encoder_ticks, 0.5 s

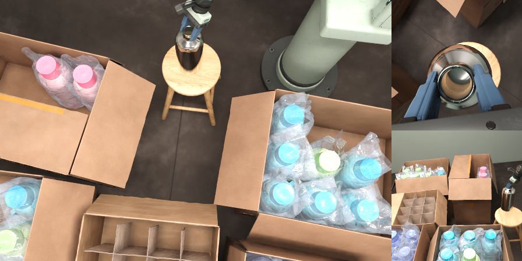R joints -22 92 43 43 10 -70 155, 656 282 819, 28 29 -91, 72 -70 0, 46. Camera 559 941 1955, 2 -24 -97, -99 -12 1
1800,3092,43,43,2165,1251,3807,46

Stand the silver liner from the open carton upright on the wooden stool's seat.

1831,3013,37,37,2181,1320,3758,36
